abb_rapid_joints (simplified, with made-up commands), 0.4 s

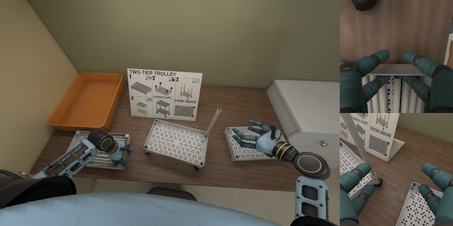R joints -28 11 24 129 66 -63 39, 417 -260 245, 71 49 -50, 57 -82 1, 70, tips 19 -43 131, 19 43 131, -19 43 131, -19 -43 131. L joints -24 42 -13 117 38 -76 29, 285 265 55, 1 -14 -99, -100 -7 0, 18, tips 18 17 131, 19 -17 131, -19 -17 131, -19 17 131. Torso joints 801. Base. Head 8 56. Camera 121 10 749, 55 8 -83, 14 -99 0
T_ROB_R: MoveAbsJ [-28.3,11.4,23.9,128.9,65.5,-63.0,38.5], v10, fine, tool0;
T_ROB_R: g_MoveTo 69.9;
T_ROB_R: Set_thumb [19.0,-43.0,130.7];
T_ROB_R: Set_index [18.6,43.1,131.2];
T_ROB_R: Set_middle [-18.6,42.6,131.2];
T_ROB_R: Set_ring [-18.6,-42.6,131.2];
T_ROB_L: MoveAbsJ [-23.8,42.3,-12.5,116.7,38.5,-76.3,29.2], v10, fine, tool0;
T_ROB_L: g_MoveTo 18.1;
T_ROB_L: Set_thumb [18.4,17.1,131.0];
T_ROB_L: Set_index [18.6,-17.2,131.0];
T_ROB_L: Set_middle [-18.6,-17.4,130.8];
T_ROB_L: Set_ring [-18.6,17.1,131.2];
Set_torso [800.6];
Set_base [0.0,0.0,0.0];
Set_head [8.0,56.0];

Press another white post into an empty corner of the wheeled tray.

T_ROB_R: g_MoveTo 69.8;
T_ROB_R: Set_thumb [19.0,-43.2,130.7];
T_ROB_R: Set_index [18.6,43.2,130.7];
T_ROB_R: Set_middle [-18.6,42.7,131.0];
T_ROB_R: Set_ring [-18.6,-42.9,131.2];
T_ROB_L: MoveAbsJ [-24.6,43.0,-11.6,114.2,39.6,-73.9,27.0], v40, fine, tool0;
T_ROB_L: g_MoveTo 18.2;
T_ROB_L: Set_thumb [18.4,17.3,131.1];
T_ROB_L: Set_index [18.6,-17.2,131.3];
T_ROB_L: Set_middle [-18.6,-17.5,130.8];
T_ROB_L: Set_ring [-18.6,17.4,131.6];
